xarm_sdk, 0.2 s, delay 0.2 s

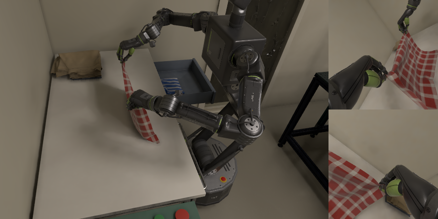R 530 -192 1033, 34 1 -94, 94 2 34, 0, tips 14 43 124, 19 54 126, 4 52 125, -13 47 122, -28 49 109. L 529 186 1029, 27 -38 -89, -51 73 -46, 0, tips 15 -48 121, 23 -57 125, 4 -51 123, -13 -51 122, -28 -53 109. Base. Camera 676 1008 1759, -24 -71 -66, -96 26 6
right.set_servo_cartesian([530.0, -191.7, 1033.0, 160.1, -0.1, 90.9])
right.set_gripper_position(0)
right.move_thumb(14.5, 43.5, 124.2)
right.move_index(19.2, 53.9, 126.4)
right.move_middle(3.9, 51.5, 125.3)
right.move_ring(-12.8, 46.9, 121.9)
right.move_little(-28.0, 48.8, 109.4)
left.set_servo_cartesian([528.8, 185.9, 1029.1, -152.3, 0.3, -144.8])
left.set_gripper_position(0)
left.move_thumb(14.9, -47.8, 121.4)
left.move_index(22.5, -57.4, 125.2)
left.move_middle(3.8, -51.0, 123.1)
left.move_ring(-12.8, -51.3, 121.6)
left.move_little(-27.7, -53.2, 109.3)
base.move(0.0, 0.0, 0.0)

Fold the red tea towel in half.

right.set_servo_cartesian([567.6, -191.5, 994.5, 157.8, 0.0, 91.0])
right.set_gripper_position(1)
right.move_thumb(18.1, 65.3, 114.0)
right.move_index(19.4, 37.4, 119.6)
right.move_middle(4.6, 44.7, 122.2)
right.move_little(-27.9, 49.6, 109.4)
left.set_servo_cartesian([567.5, 187.0, 990.9, -151.9, 0.7, -142.3])
left.move_thumb(17.8, -61.1, 114.8)
left.move_index(20.6, -45.4, 120.7)
left.move_middle(4.1, -49.2, 122.2)
left.move_ring(-12.8, -51.2, 121.6)
base.move(0.1, 0.0, 0.0)
